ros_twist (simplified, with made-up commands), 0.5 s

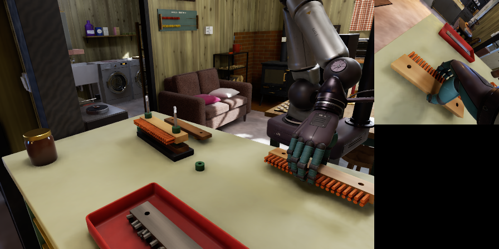R 404 231 986, 0 0 -100, 99 12 0, 64, tips 16 8 124, 21 88 125, 4 86 125, -13 84 122, -28 84 109. Base. Camera 916 449 1294, -54 -77 -35, -81 59 -4

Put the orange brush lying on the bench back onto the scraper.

twist: {linear: {x: 0.018, y: -0.045, z: 0.131}, angular: {x: 0.00, y: 0.00, z: 0.00}}
gripper: {position: 0.050}
thumb: {thumb_x: 0.000, thumb_y: 0.000, thumb_z: 0.000}
index: {index_x: 0.000, index_y: 0.000, index_z: 0.000}
middle: {middle_x: 0.000, middle_y: 0.000, middle_z: 0.000}
ring: {ring_x: 0.000, ring_y: 0.000, ring_z: 0.000}
little: {little_x: 0.000, little_y: 0.000, little_z: 0.000}
cmd_vel: {linear: {x: 0.000, y: 0.000}, angular: {z: 0.000}}
